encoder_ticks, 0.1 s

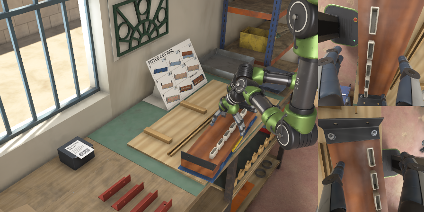R joints -22 -7 99 -25 -72 -165, 416 -165 122, -20 -34 -92, -97 -4 23, 126, tips 0 -73 147, 12 74 147, -12 74 146. L joints -38 -11 104 -28 -67 -131, 390 36 127, -3 0 -100, 99 10 -3, 126, tips 0 75 146, 12 -74 146, -12 -74 146. Torso joints 807. Base. Camera -137 1187 1033, 53 -66 -54, -79 -62 -2
1793,1970,3172,1767,1234,171,126,0,-73,147,12,74,147,-12,74,146,1615,1926,3230,1728,1291,560,126,0,75,146,12,-74,146,-12,-74,146,807,0,0,2048

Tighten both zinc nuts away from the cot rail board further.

1792,1974,3174,1768,1226,169,126,0,-74,146,12,74,147,-12,74,146,1614,1928,3235,1729,1285,556,126,0,75,146,12,-74,146,-12,-74,146,807,0,0,2048
